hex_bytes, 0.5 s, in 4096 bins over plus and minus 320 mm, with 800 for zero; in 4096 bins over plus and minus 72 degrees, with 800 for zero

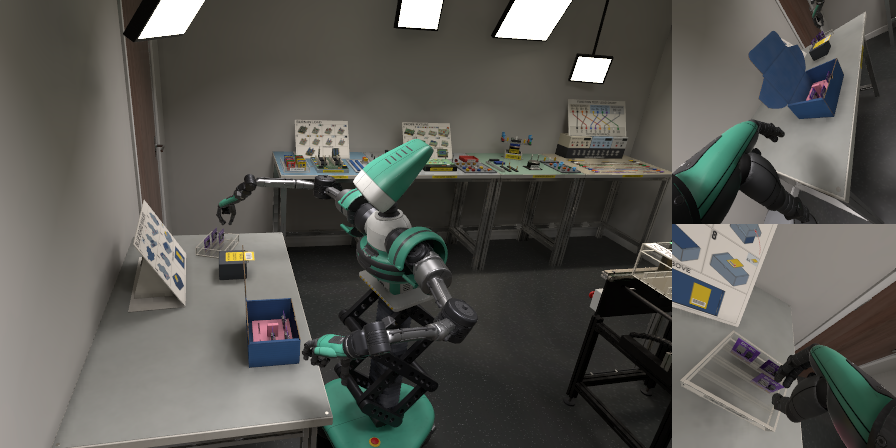R -437 875 1979, 0 100 -1, -99 0 16, 14, tips 15 32 124, 24 61 126, 6 61 125, -10 40 66, -21 39 60. L 30 823 975, -16 98 12, 80 20 -56, 96, tips 15 12 123, 23 -106 124, 6 -106 125, -10 -40 66, -21 -39 60. Base. Camera 1845, 3 40 92, 100 -7 0

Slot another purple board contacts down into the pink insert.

7EA813833800800800D87800800800800800800800800800800800800800800800800800800800800800000800800800800800800800800800800800800800800800800800800
